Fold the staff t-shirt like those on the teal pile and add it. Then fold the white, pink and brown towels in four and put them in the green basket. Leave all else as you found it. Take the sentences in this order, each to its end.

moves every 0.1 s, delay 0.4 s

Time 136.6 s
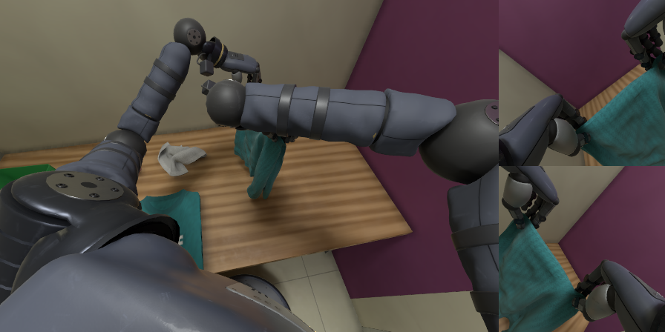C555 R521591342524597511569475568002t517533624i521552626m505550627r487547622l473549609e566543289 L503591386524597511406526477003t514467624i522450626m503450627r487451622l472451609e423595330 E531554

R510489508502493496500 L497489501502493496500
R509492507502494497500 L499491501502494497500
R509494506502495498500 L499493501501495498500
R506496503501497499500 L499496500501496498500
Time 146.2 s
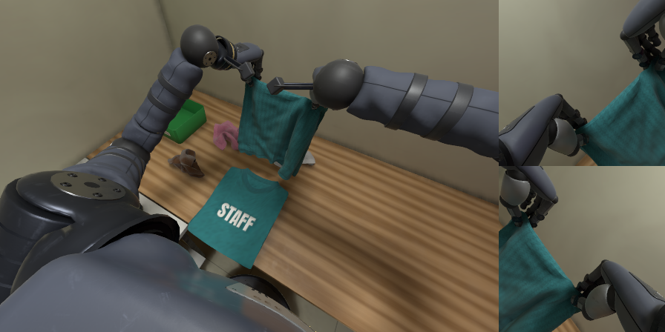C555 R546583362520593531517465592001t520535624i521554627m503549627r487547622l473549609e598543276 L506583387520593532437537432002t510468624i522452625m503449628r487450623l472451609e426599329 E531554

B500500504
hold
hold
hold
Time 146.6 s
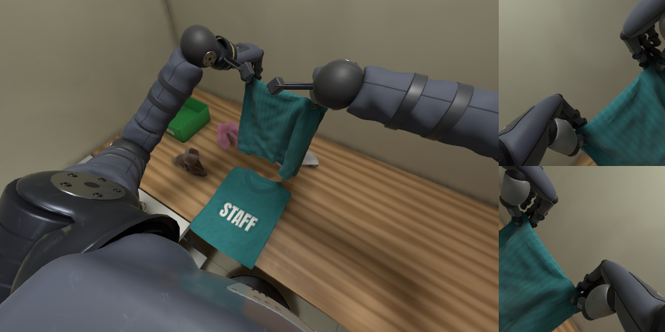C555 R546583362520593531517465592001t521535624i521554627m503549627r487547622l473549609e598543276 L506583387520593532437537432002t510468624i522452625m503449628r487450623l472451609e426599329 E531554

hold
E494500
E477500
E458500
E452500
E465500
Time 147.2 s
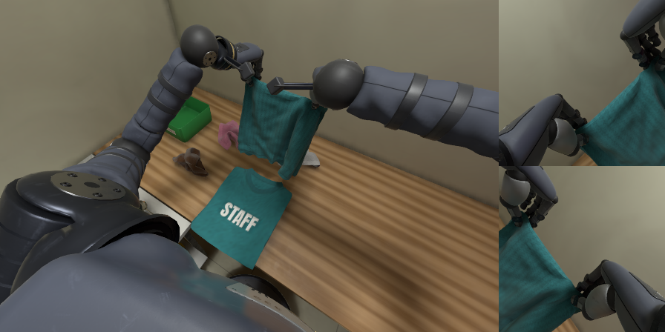C555 R546583362520593531517465592001t521535624i521554627m503549627r487547622l473549609e598543276 L505583387520593532437537432002t510468624i522452625m503449628r487450623l472451609e425599329 E531554

hold
hold
hold
hold
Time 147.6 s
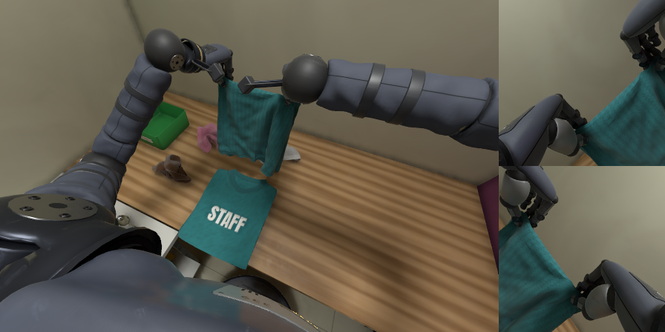C555 R523583367514593534501465594001t521535624i521554627m503549627r487547622l473549609e590543292 L480583385514593535449537422002t510468624i522452625m503449628r487450623l472451609e410599314 E522554

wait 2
R501503504500501500500 L501503504
R502506508 L501507508
R502509511501502501500 L501509511500499500500
R503510512501503501500 L501510512
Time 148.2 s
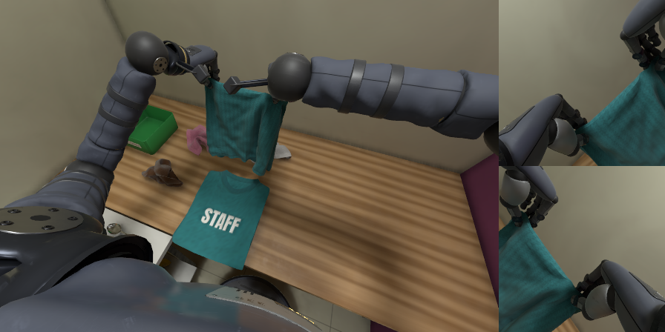C555 R520583368513593534499465594001t521535624i521554627m503549627r487547622l473549609e588543294 L476583385513593535451537421002t510468624i522452625m503449628r487450623l472451609e409599312 E520554

R503511510501503501500 L501511511500499500500
R502512508501503502500 L501513509500499499500
R501514505 L501515505500499499500
R501516501 L500517501
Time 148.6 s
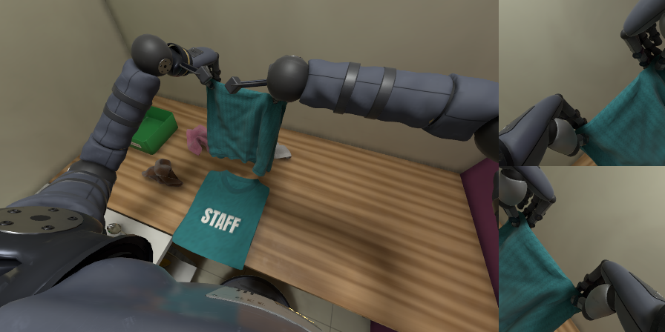C555 R521586372514593535502465594001t520535624i521554627m503549627r487547622l473549609e586545295 L477586389513593535452537421002t510468624i522452625m503449628r487450623l472451609e410600312 E520554

R501519500500501500500 L499518499
R500520499e498508501 L499519499
R499519497501500500500e499507501 L499518497
R498516494 L498517494501499500500
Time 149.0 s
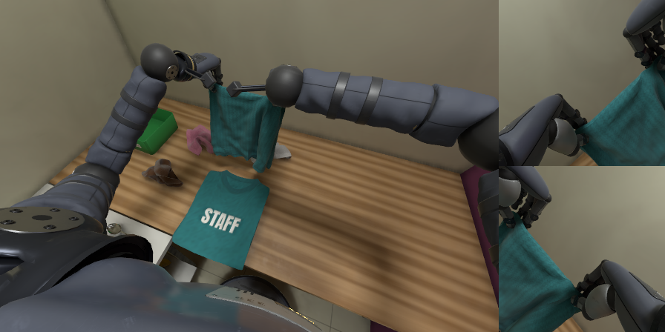C555 R522592375513593535505464593001t520535624i521554627m503549627r487547622l473549609e585549295 L477592392513593535453537420002t510468624i522452625m503449628r487450623l472451609e411603311 E520554

R496515487502500499500 L496514487
R494514480 L493514481502500499500
R492513477502500499500 L491513477
R491514477e499507500 L491514476502500499500
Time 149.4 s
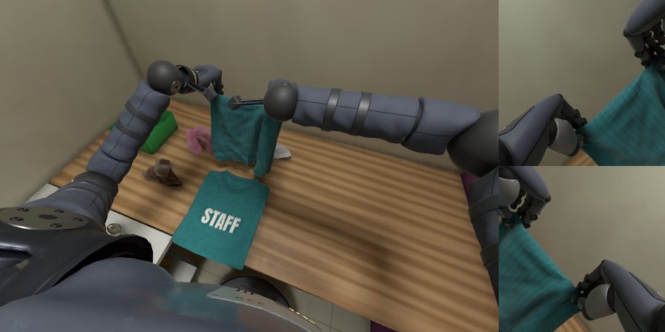C555 R521600374513593536505463593001t520535624i521554627m503549627r487547622l473549609e585553295 L476600390513592536453538420002t510468624i522452625m503449628r487450623l472451609e409606306 E520554

R491514478501500499500e497505501 L492514478
R493514479502500499500 L492514479502500500500
R493515479 L493515480
R493514480502500500500 L493514480502500499500
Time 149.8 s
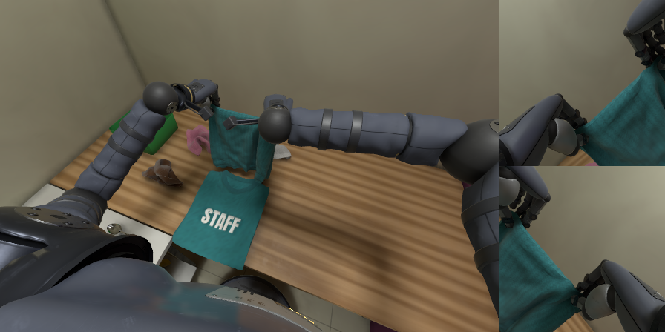C555 R518606365514591538505461592001t520535624i521554627m503549627r487547622l473549609e585557296 L473606382514591538454540421002t510468624i522452625m503449628r487450623l472451609e403609296 E520554

R493514480 L493514480
R493513480501500499500e494507501 L493513480501500499500
R493513481501500499500e492505502 L493512482501500500500
R493512483501500499500e493508501 L493512483501500500500
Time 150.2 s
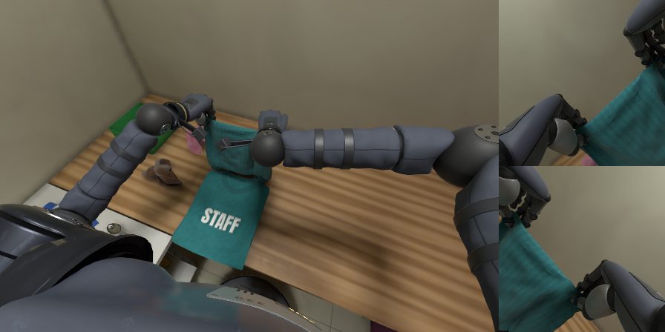C555 R515612356515590541505458591001t520535624i521554627m503549627r487547622l473549609e584561296 L470612373515590541454543422002t510468624i522452625m503449628r487450623l472451609e398611284 E520554

R494511484501500499500e493509501 L494511484501500500500
R495509485 L495510485501500499500
R496508487501501500500 L496509487
R497507489501500500500 L496506489501500500500
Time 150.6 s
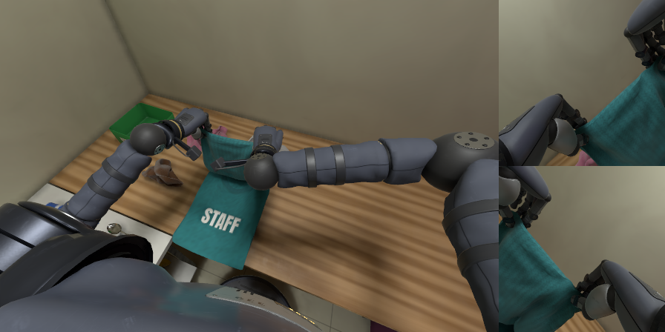C555 R512617348516589542504457590001t520536624i521554627m503549627r487547622l473549609e581564296 L467617365516589542454545423002t510468624i522452625m503449628r487450623l472451609e395613273 E520554

R498505494 L497504494
R499502498 L499502498
hold
hold
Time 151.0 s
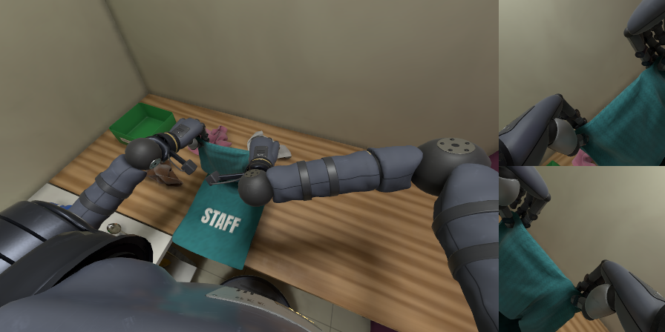C555 R510620343516589544504455589001t520536624i521554627m503549627r487547622l473549609e579567296 L465620360516588544455546424002t510468624i522451625m503449628r487450623l472451609e394613264 E520554

hold
hold
hold
hold
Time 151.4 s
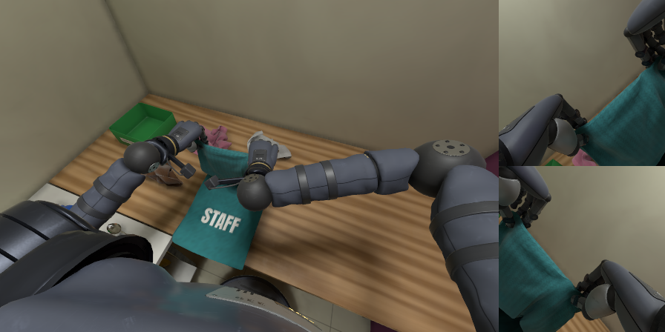C555 R509621342516589544504455589001t520536624i521554627m503549627r487547622l473549609e579568296 L464621359516588544455546424002t510468624i522451625m503449628r487450623l472451609e393613263 E520554

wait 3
L501500500
R501501501
L501501501 B498500500
R501500502 L501501502 B497500500
R501500502 L501500503 B496500500
R502500503 L501500503 B496500500
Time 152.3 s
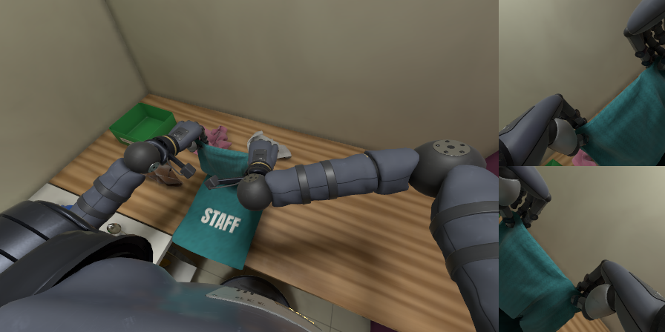C555 R509621342516589544504455589001t520536624i521554627m503549627r487547622l473549609e579568296 L465621359516588544455546424002t510468624i522451625m503449628r487450623l472451609e394613264 E520554

R502500505 L502500505 B495500500
R502500506 L502500506 B494500500
R503500507 L502500507 B493500500
R503500507 L503500507 B492500501
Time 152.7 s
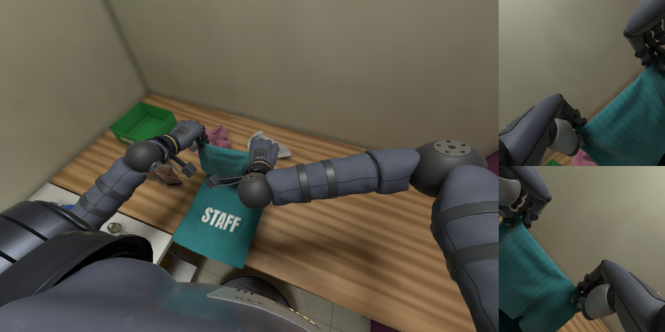C555 R510621344516588544504455589001t520536624i521554627m503549627r487547622l473549609e579568296 L465621360516588544455546424002t510468624i522451625m503449628r487450623l472451609e394613265 E520554

R503500507e501496500 L503500507 B491500500
R504500508e501496500 L503500508 B490500500
R504500509e501497500 L503500509 B490500500
R504501511 L504501510 B489500500
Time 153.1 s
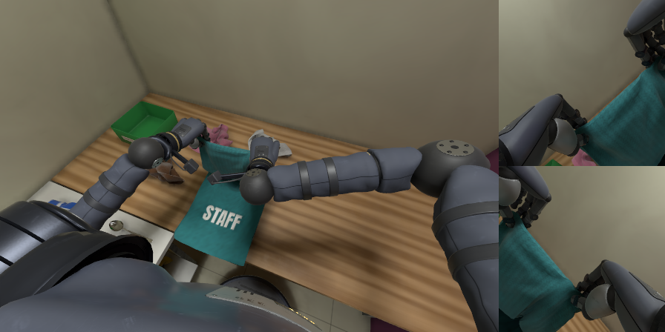C555 R511621346516589544504455589001t520536624i521554627m503549627r487547622l473549609e580567296 L466621363516588544455546424002t510468624i522451625m503449628r487450623l472451609e395614268 E520554

R505500512 L504500511 B488500500
R505500511 L504500512 B487500500
R505500511 L505500512 B487500500
R504500512501500500500 L505500512 B486500500
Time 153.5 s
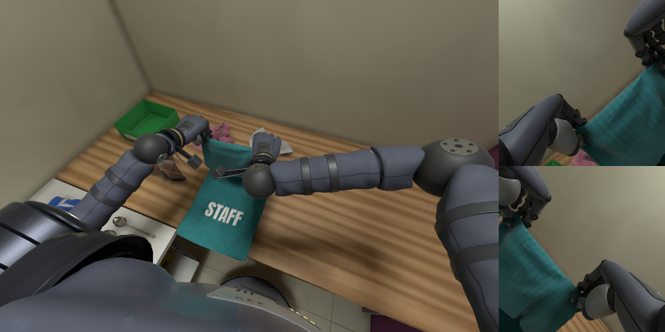C555 R512621350516589544504455589001t520536624i521554627m503549627r487547622l473549609e581566296 L467621367516588544455546424002t510468624i522451625m503449628r487450623l472451609e397614272 E520554

R505500514 L505500513 B486500500
R505501514e499496501 L505500514 B485500500
R506501514 L505500514 B485500500
R506500514 L505500514 B484500500
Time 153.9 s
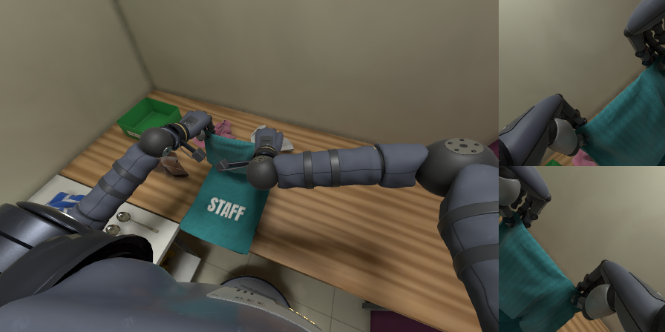C555 R514621356516588544504455589001t520536624i521554627m503549627r487547622l473549609e582566295 L470621373516588544455546424002t510468624i522451625m503449628r487450623l472451609e399615277 E520554

R506499514 L505500515 B484500500
R506500515 L506500515 B483500500
R506500516 L506500516 B483500500
R506500516 L506500516 B483500500
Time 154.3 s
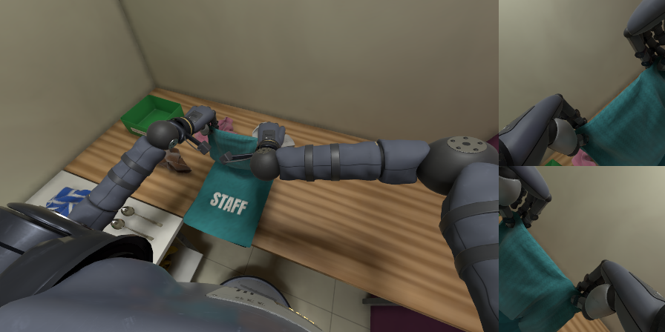C555 R517621362517588544504455589001t520536624i521554627m503549627r487547622l473549609e582565295 L472621378516589544455546424002t510468624i522451625m503449628r487450623l472451609e402615282 E520554

R506500516e499496501 L506500516 B483500500
R506501516 L506500516 B482500500
R506500516 L506500516 B482500500
R506500515 L506500515 B483500500
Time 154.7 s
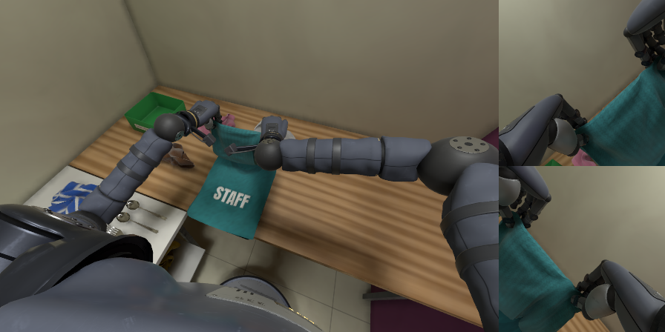C555 R519621369517588544504455589001t520536624i521554627m503549627r487547622l473549609e582565295 L474621385516589544455546424002t510468624i522451625m503449628r487450623l472451609e406615288 E520554

R506500515 L506500516 B483500500
R507501516 L506500517 B482500500
R507500517 L506500516 B482500500
R506499516e495498502 L505499515 B483500500
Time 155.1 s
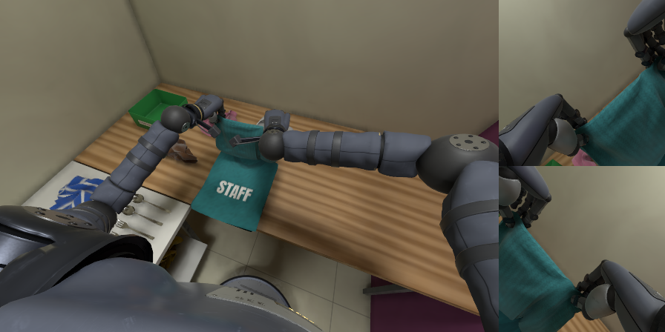C555 R522621376517588544504455589001t520536624i521554627m503549627r487547622l473549609e581564295 L477621392516589543455546424002t510468624i522451625m503449628r487450623l472451609e410615294 E520554

R506500515e495497502 L505500515 B483500500
R506500515 L506500516 B483500500
R506501515 L506500515 B484500500
R506500515 L506500514 B485500500
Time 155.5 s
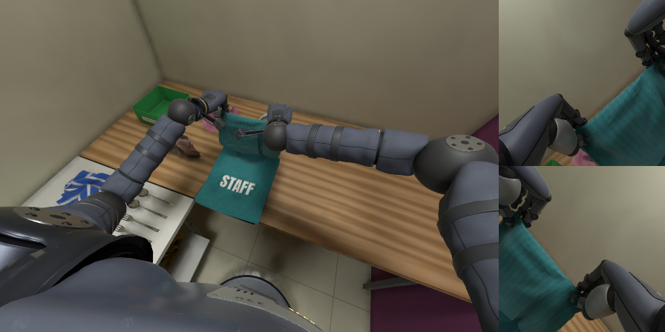C555 R524621383516588544504455589001t520536624i521554627m503549627r487547622l473549609e580565296 L480621399516589543455546424002t510468624i522451625m503449628r487450623l472451609e414614300 E520554

R506500514 L505500514 B485500501
R505500514 L505500514 B484500501
R505500513 L505500513 B485500500
R504500512 L504500512 B486500500
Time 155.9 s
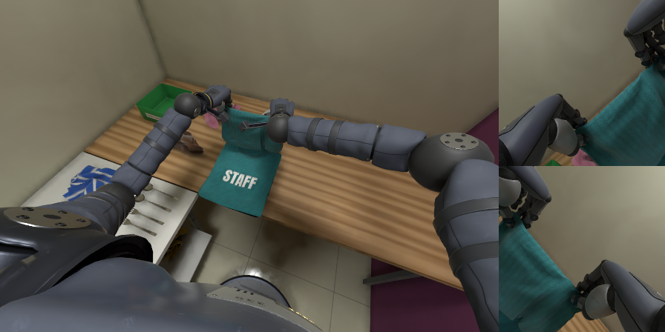C555 R527621389517588544504455589001t520536624i521554627m503549627r487547622l473549609e578565297 L482621405516589543455546424002t510468624i522451625m503449628r487450623l472451609e418613304 E520554

R505500512 L504500513 B487500500
R505501512 L505501512 B487500500
R505500512 L505500511 B488500500
R504500510e493498502 L504500510 B488500500
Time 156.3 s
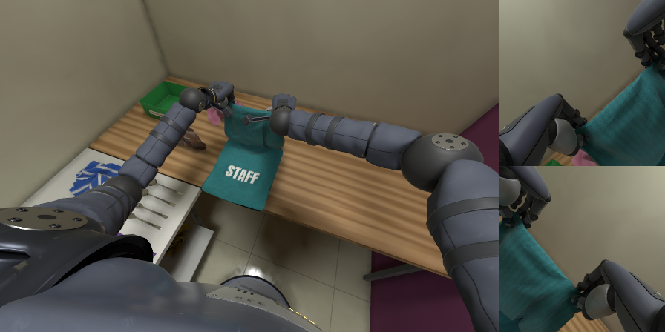C555 R529621396517588544504455589001t520536624i521554627m503549627r487547622l473549609e575566297 L484621412516589544455546424002t510468624i522451625m503449628r487450623l472451609e423611309 E520554

R504500509 L503500510 B489500500
R504500509 L503500509 B490500500
R503500508 L503499508 B491500500
R503501508 L503500508 B492500500
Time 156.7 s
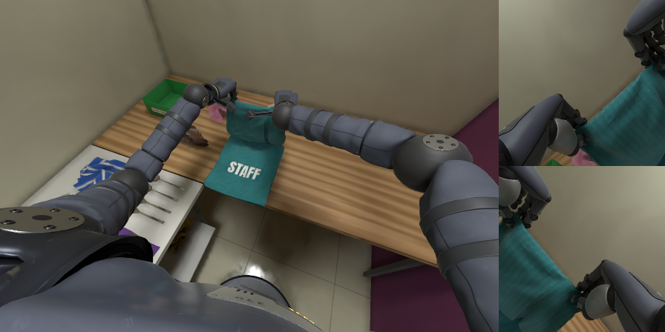C555 R531621401516588544504455589001t520536624i521554627m503549627r487547622l473549609e572566298 L486621417516589544455546424002t510468624i522451625m503449628r487450623l472451609e426610312 E520554

R503500507 L503500507 B493500500
R503500506 L502501505 B494500500
R502500504 L502500505 B494500500
R502501504 L501500504 B495500500
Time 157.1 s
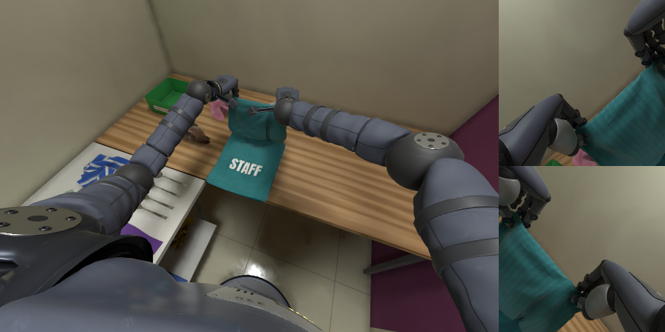C555 R532621404516588544504455589001t520536624i521554627m503549627r487547622l473549609e570566299 L488621421516588544455546424002t510468624i522451625m503449628r487450623l472451609e429608315 E520554

R501501503 L501500503 B496500500
R501500502 L501500502 B497500500
R501500502 L501500502
hold
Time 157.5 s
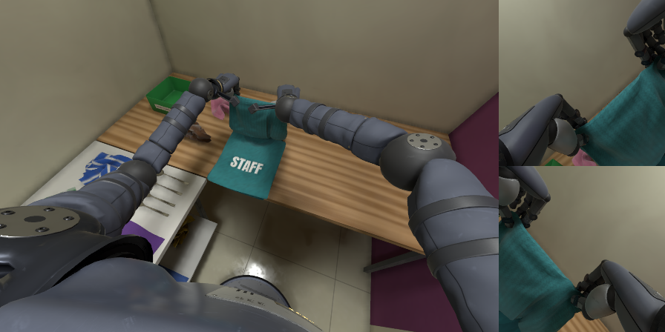C555 R533621407516588544504455589001t520536624i521554627m503549627r487547622l473549609e568567299 L489621424516588544455546424002t510468624i522451625m503449628r487450623l472451609e431607317 E520554

hold
hold
hold
hold
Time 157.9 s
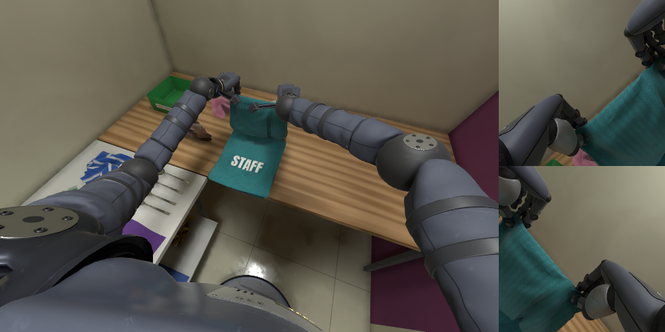C555 R534621408516588544504455589001t520536624i521554627m503549627r487547622l473549609e567567299 L489621425516588544455546424002t510468624i522451625m503449628r487450623l472451609e431606318 E520554

hold
R498504495e505506497 L498504495
R496509489501500500500e509513496 L496509490501500500500
R495512485502500499500e511517494 L495512485502500499500
R495513483502500499500e511518494 L494513483502500499500
R494516481502500499500e510522492 L493516481502500499500
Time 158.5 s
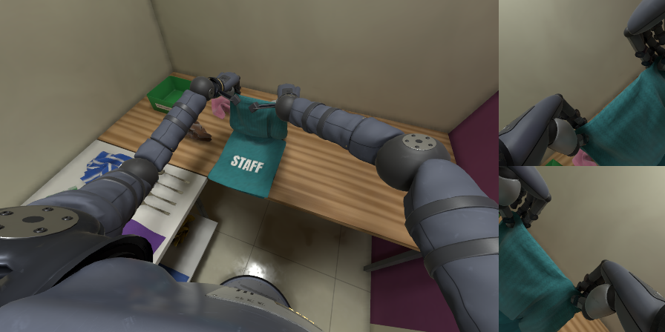C555 R534621408516588544504455589001t520536624i521554627m503549627r487547622l473549609e568568299 L489621425516588544455546424002t510468624i522451625m503449628r487450623l472451609e431607317 E520554

R492518479502500499500e509525490 L492518479502500499500
R492520477503500499500e508529488 L491519477503500499500
R492520476503500499500e507528488 L491521476503500499500
R491521475503500499500e505522489 L491522475503500499500
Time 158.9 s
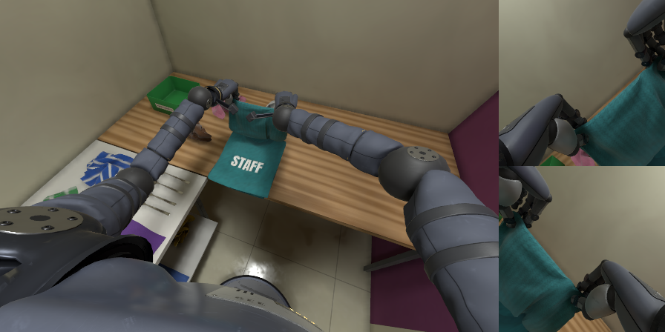C555 R532626402517587546503453588001t520536624i521554627m503549627r487547622l473549609e571574297 L487625419517587545455548425002t510468624i522451625m503449628r487450623l472451609e428611312 E520554

R490522474503500499500 L490522474503500499500
R491524474503500499500 L490523474503500498500
R491524474503500499500 L490523474504500498500
R491523474504500498500 L491522475504500499500
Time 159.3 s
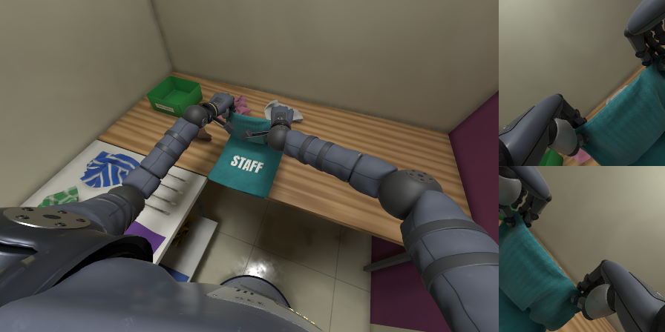C555 R528634392519585549503449586001t520536624i521554627m503549627r487547622l473549609e575587291 L483634409519585549456552427002t510468624i522451625m503449628r487450623l472451609e421618299 E520554

R491522475504500498500e498515492 L492522475504500499500
R491521477503500499500 L492521477503500499500
R492519479503500499500 L492520478503500499500
R492518480503500499500 L492517481503500499500
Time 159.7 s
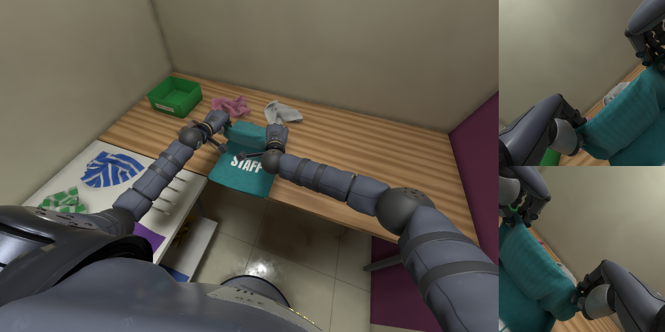C555 R524644381520582554502445584001t520536624i521554627m503549627r487547622l473549609e576595286 L479644398520582554457557430002t510467624i522451625m503449628r487450623l472451609e417623285 E520554

R493516482503500499500 L494516483503500498500
R495513485 L495514486
R496512488501500499500 L495512488502500500500
R498507494 L497507493501500500500
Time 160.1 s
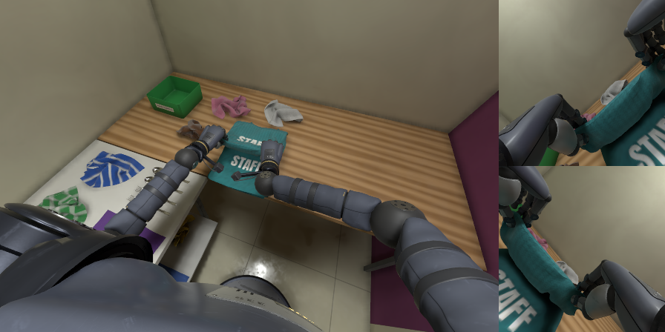C555 R520652371522579558500441581001t520536624i521554627m503549627r487547622l473549609e574601283 L475652388521579558458561433002t510467624i522451625m503449628r487450623l472451609e415626274 E520554

hold
hold
hold
hold
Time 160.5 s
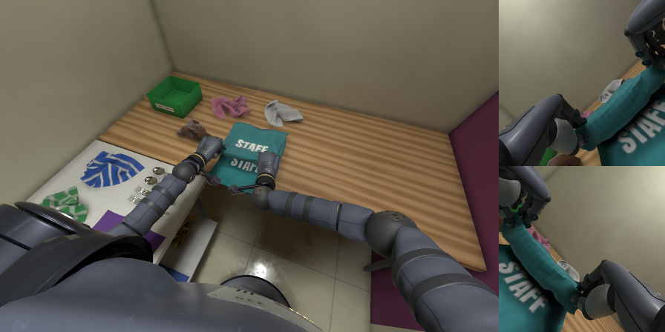C555 R518658366522577560500439579001t521536624i521554627m503549627r487547622l473549609e573605280 L473657383522577560458563435002t510467624i522451625m503448628r487450623l472451609e414626269 E520554

R500500499
hold
hold
hold
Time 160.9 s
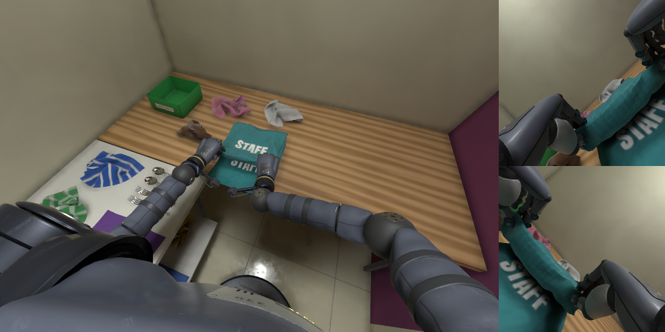C555 R518658366523577560500439579001t521536624i521554627m503549627r487547622l473549609e573605280 L473658382523577560459563435002t510467624i522451625m503448628r487450623l472451609e414626269 E520554

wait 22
R499503496501500500500 L499503496501500500500
R497507492502500500500e497502498 L497506491
R496510488 L496509488502500499500
R495510486502500499500 L495511486
R495512484502501499500 L494513485502500499500
R495513484503501499500 L494512484502500499500
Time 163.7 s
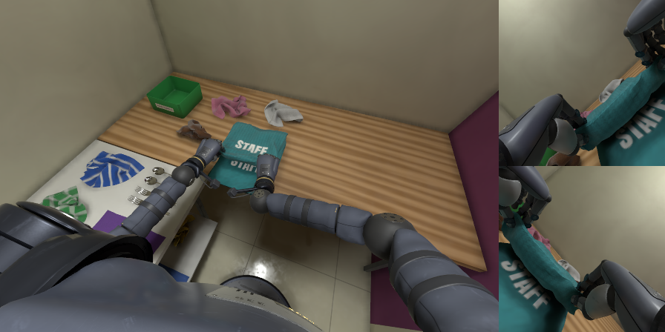C555 R517659364523576561500438578001t520536624i521554627m503549627r487547622l473549609e572606280 L472659381522576561459564435002t510467624i522451625m503448628r487450623l472451609e414627267 E520554

R494514483 L494512483502500499500
R494513483502500499500 L494513483502500499500
R494512483502500500500e495515486 L494513484502500499500
R494511484502500500500e496514486 L494511485502500499500
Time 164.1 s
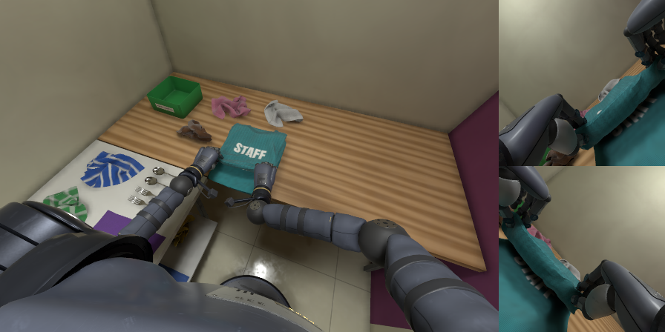C555 R515663359524574563500436577001t520536624i521554627m503549627r487547622l473549609e571608278 L471663376524574563459566437002t510467624i522451625m503448628r487450623l472451609e413627263 E520554

R495510486502500499500e496510489 L494510486
R496508488e495509489 L495509487501500500500
R496508490501500500500e496510488 L496507490502500500500
R498506492501500500500e498508490 L497506492
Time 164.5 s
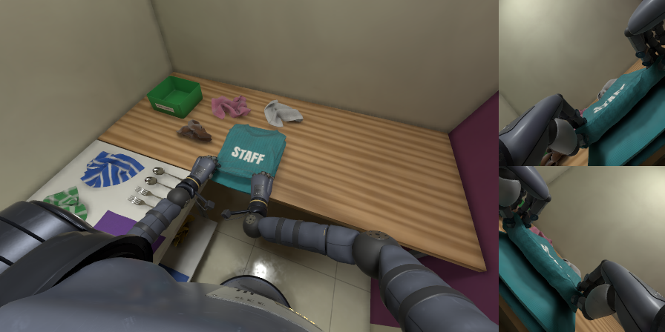C555 R513668352524572565499433575001t521536624i521554627m503549627r487547622l473549609e568613273 L468668369525572565460568439002t510467624i522451625m503448628r487450623l472451609e413626256 E520554

R499503495e499505495 L499504495
hold
R500501500
hold
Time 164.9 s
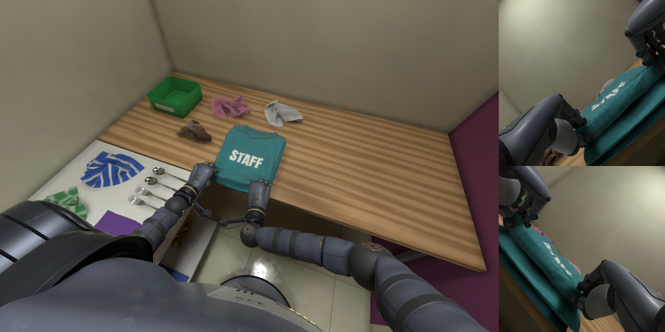C555 R511672347525571566499432573001t521536624i521554627m503549627r487547622l473549609e566619268 L466672364525571566461570440002t510467624i522451625m503448628r487450623l472451609e412626251 E520554

hold
hold
hold
hold
hold
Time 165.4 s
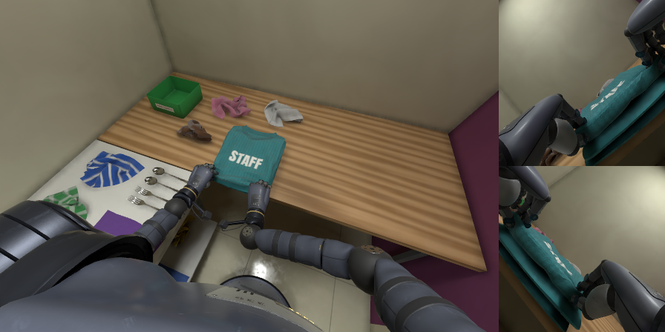C555 R511672346525570566498432573000t521536624i521554627m503549627r487547622l473549609e566619267 L466672363525571566461570440002t510467624i522451625m503448628r487450623l472451609e412626251 E520554

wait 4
Rt500535482i497473487m502488492r500501500l499501500 Lt510461481i497521489m503515491r501502499l500499500
R500501499t498520492i499488495m501500497r500508500l498508501 L499501499t507476491i499505497m502503495r500494500l499493501
R499501498t495497499i500507498m500514498r499519501l498517501 L499501498t506499499i500488501m501488499r500485500l499481501
R499501498t494485501i499517499m498517499r500520500l500523500 L499501498t505511501i500480500m502484499r500483499l500479500
R499501498t494483501i499515498m500514499r501513500l501517499 Lt504515501i499481499m501486498r502486499l501486499
Rt497486501i499514499m500512500r501509499 L500501499t502515501i499486498m501488498r501491499l501493499
R500501499t499495501i500505500m500506500r500506500l501503499 L500501499t500506500i500495499m500494499r500495499l501495499
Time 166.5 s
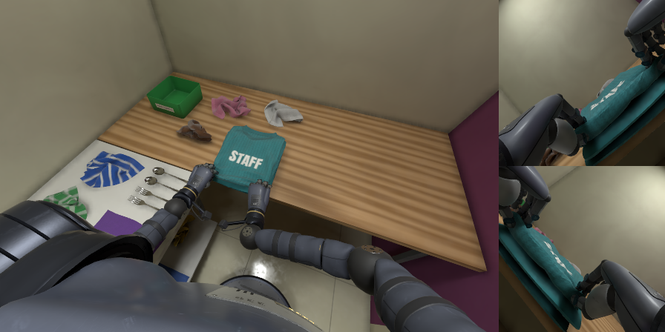C555 R511672346525570566499432573003t520537623i522556627m504555626r487555622l471557610e566619267 L466672363525571566461570440005t512465623i522446626m503444627r487444623l471443610e412626251 E520554

R500501499i500501500 L499501498t500501500
Rt500501500r500502500 L499501498500500499500t499498500i500501501r500499500
R499501499 Lm500501500
R499501499 L500501499
